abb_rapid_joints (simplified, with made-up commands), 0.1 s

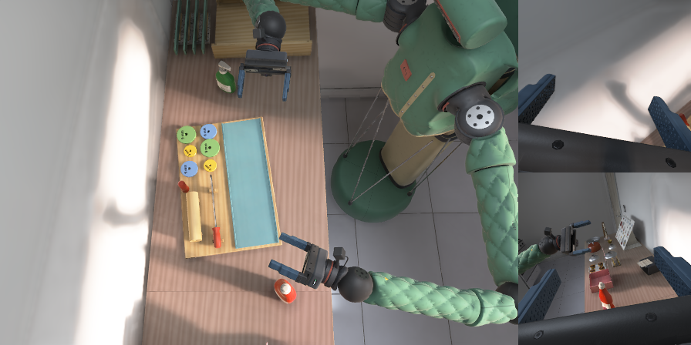R joints 84 43 -53 120 -106 38 26, 708 9 655, 47 88 -7, 88 -47 -1, 110. L joints 67 75 -50 108 -41 19 -91, 820 400 563, 70 -71 10, -46 -56 -69, 110. Torso joints 922. Base. Camera 875 544 1607, -8 -33 -94, -93 37 -5
T_ROB_R: MoveAbsJ [84.3,43.0,-52.9,120.4,-105.7,38.5,25.9], v10, fine, tool0;
T_ROB_R: g_MoveTo 110.0;
T_ROB_L: MoveAbsJ [67.4,74.6,-50.3,107.8,-40.7,18.7,-91.1], v10, fine, tool0;
T_ROB_L: g_MoveTo 110.0;
Set_torso [921.9];
Set_base [0.0,0.0,0.0];

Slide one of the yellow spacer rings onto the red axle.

T_ROB_R: MoveAbsJ [84.4,43.0,-52.9,120.4,-105.7,38.5,26.0], v10, fine, tool0;
T_ROB_L: MoveAbsJ [66.9,69.3,-51.5,103.7,-49.8,26.0,-88.9], v400, fine, tool0;
Set_base [-0.1,0.0,0.0];
